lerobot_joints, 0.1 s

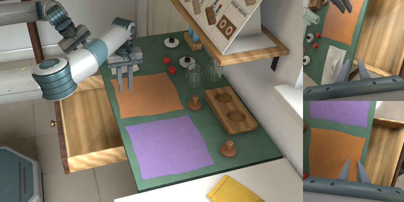R joints 104 23 -102 73 -76 88 -41, 717 -145 862, -1 0 -100, -100 1 1, 26. L joints 78 27 -66 117 61 -101 12, 624 61 852, 44 -12 -89, -84 -40 -37, 29. Torso joints 520. Base. Camera 502 -1188 1720, 22 72 -66, 96 -29 1
{"right_j1.pos": 104.0, "right_j2.pos": 22.9, "right_j3.pos": -101.7, "right_j4.pos": 73.0, "right_j5.pos": -75.7, "right_j6.pos": 88.0, "right_j7.pos": -41.1, "right_grip.pos": 20, "left_j1.pos": 77.9, "left_j2.pos": 26.7, "left_j3.pos": -66.4, "left_j4.pos": 117.2, "left_j5.pos": 61.5, "left_j6.pos": -100.9, "left_j7.pos": 12.3, "left_grip.pos": 23, "t1.pos": 520.2, "forward.pos": 0.0, "left.pos": 0.0, "turn_left.pos": 0.0}

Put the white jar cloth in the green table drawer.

{"right_j1.pos": 103.2, "right_j2.pos": 17.6, "right_j3.pos": -101.2, "right_j4.pos": 69.3, "right_j5.pos": -75.3, "right_j6.pos": 88.2, "right_j7.pos": -39.5, "right_grip.pos": 22, "left_j1.pos": 79.1, "left_j2.pos": 30.7, "left_j3.pos": -65.3, "left_j4.pos": 109.1, "left_j5.pos": 69.7, "left_j6.pos": -98.8, "left_j7.pos": -2.5, "left_grip.pos": 23, "t1.pos": 520.1, "forward.pos": 0.1, "left.pos": 0.0, "turn_left.pos": 0.0}
